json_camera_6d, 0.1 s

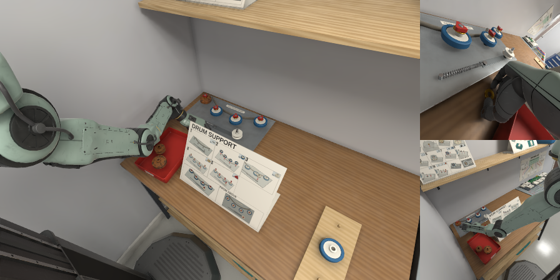R -58 -29 1165, 10 64 76, 97 9 -20, 16, tips 22 32 129, 23 81 130, 8 52 90, -13 49 80. Base. Camera 855, -10 -64 -76
{"arm": {"position": [-0.058, -0.029, 1.165], "rotation": [0.199, -0.759, 0.620, 0.975, 0.088, -0.205], "gripper": 0.016, "thumb": [0.022, 0.032, 0.129], "index": [0.023, 0.081, 0.130], "middle": [0.008, 0.052, 0.090], "ring": [-0.013, 0.049, 0.080]}, "base": [0.000, 0.000, 0.000]}

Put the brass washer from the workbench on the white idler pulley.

{"arm": {"position": [-0.059, -0.028, 1.165], "rotation": [0.199, -0.759, 0.621, 0.975, 0.089, -0.204], "gripper": 0.012, "thumb": [0.022, 0.034, 0.129], "index": [0.023, 0.077, 0.131], "middle": [0.008, 0.052, 0.090], "ring": [-0.013, 0.049, 0.079]}, "base": [0.000, 0.000, 0.000]}
